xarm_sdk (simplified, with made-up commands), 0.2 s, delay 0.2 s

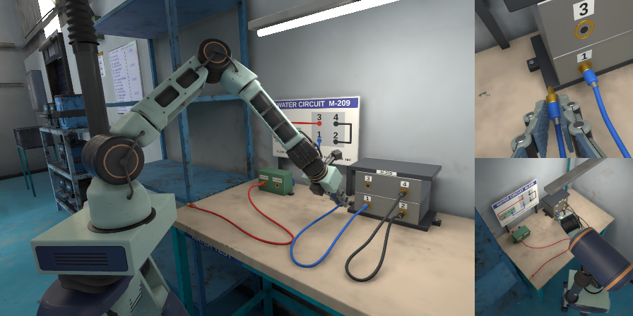R 610 326 65, 50 50 -70, 71 -71 0, 15. Camera 382 -559 426, -12 97 -22, 99 11 -6
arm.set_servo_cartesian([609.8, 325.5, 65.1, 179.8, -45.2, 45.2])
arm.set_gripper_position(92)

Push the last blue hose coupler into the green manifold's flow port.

arm.set_servo_cartesian([547.6, 337.3, 140.2, 180.0, -45.1, 46.9])
arm.set_gripper_position(2)
